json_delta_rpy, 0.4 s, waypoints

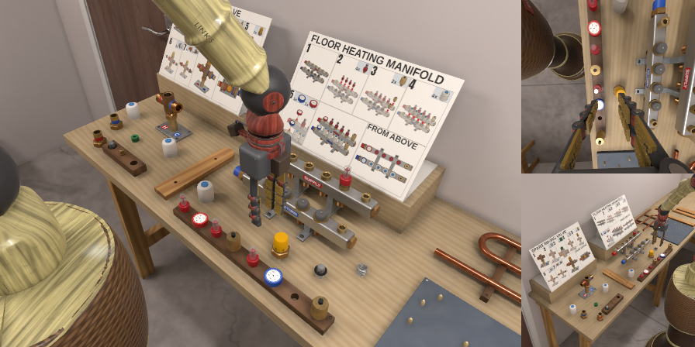R 329 -350 175, 1 -1 -100, 94 -35 1, 42. Base. Camera -201 -558 760, 70 29 -65, 38 -92 0

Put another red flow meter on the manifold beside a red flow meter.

{"arm": {"position": {"x": -29.6, "y": 17.4, "z": -69.0}, "rotation": {"roll": 0.1, "pitch": 0.4, "yaw": 29.5}}, "base": {"forward": -0.1, "left": 0.1, "turn_left": 0.0}}
